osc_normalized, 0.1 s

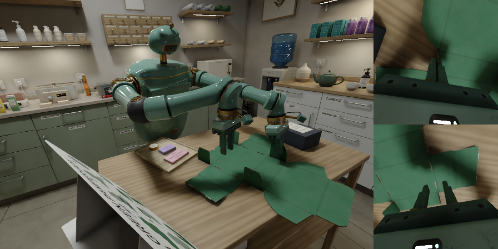R 616 -123 115, 4 -1 -100, 1 -100 1, 34. L 728 102 48, 25 1 -97, 0 -100 -1, 2. Camera 922 -598 444, -68 63 -38, 70 72 -5

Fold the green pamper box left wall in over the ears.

[0.028, -0.002, -0.028, 0.000, 0.000, 0.000, 0.38, -0.013, 0.001, 0.017, 0.000, -0.112, 0.001, 1.00]
